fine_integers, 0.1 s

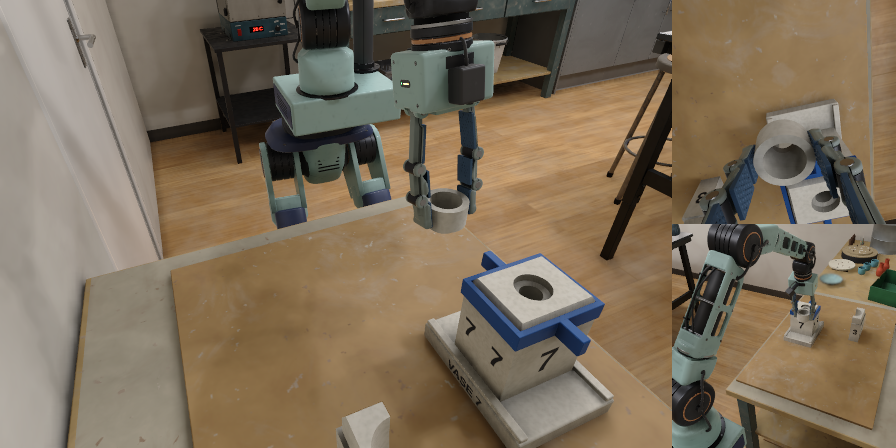R 626 -28 1012, 19 3 -98, -12 99 1, 53. Base. Camera 1015 -287 1308, -78 23 -58, 31 95 -4
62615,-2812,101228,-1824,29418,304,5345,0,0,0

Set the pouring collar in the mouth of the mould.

67421,-1049,102728,-1829,29334,297,4353,5,-1,0
